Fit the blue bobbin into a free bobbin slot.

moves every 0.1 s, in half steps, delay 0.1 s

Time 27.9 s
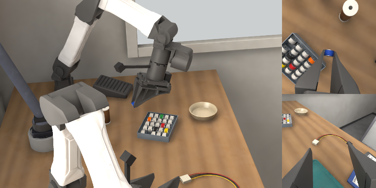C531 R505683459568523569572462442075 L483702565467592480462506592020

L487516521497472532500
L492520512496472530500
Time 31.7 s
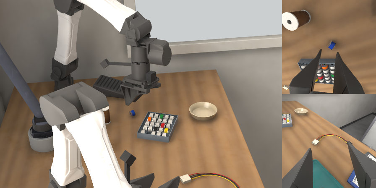C531 R505683459568523569572462442075 L481703569501599484563512577031

L500502500496538476500
L502506499496538476500
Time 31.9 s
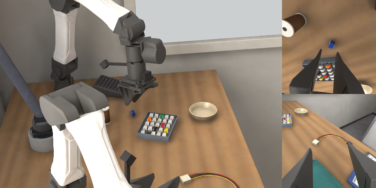C531 R505683459568523569572462442075 L481703569506598482573507568031

L504510498496536476500
L504508498497524484500
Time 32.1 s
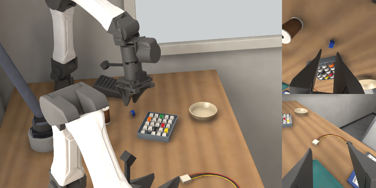C531 R505683459568523569572462442075 L481704569512597480581503559031

L502504499499512492500
hold
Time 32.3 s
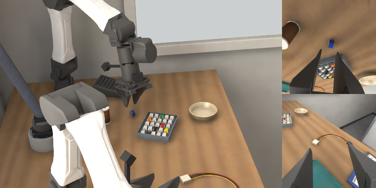C531 R505683459568523569572462442075 L481705569513597478583501555031

hold
L507512501
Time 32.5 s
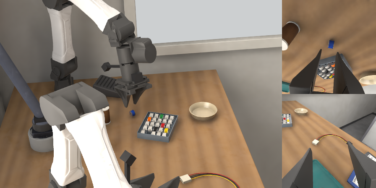C531 R505683459568523569572462442075 L481705569513597478584501555031

L512524501
L509528500
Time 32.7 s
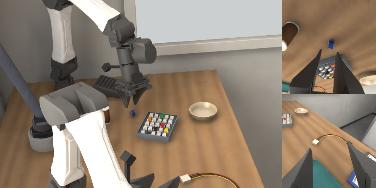C531 R505683459568523569572462442075 L482707569514597478584501555031

L504526500
L503522501
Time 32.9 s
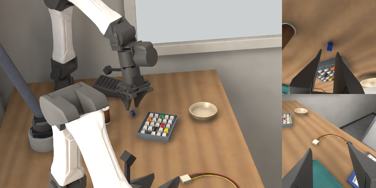C531 R505683459568523569572462442075 L482709569514597478584500555031

L503516501
hold
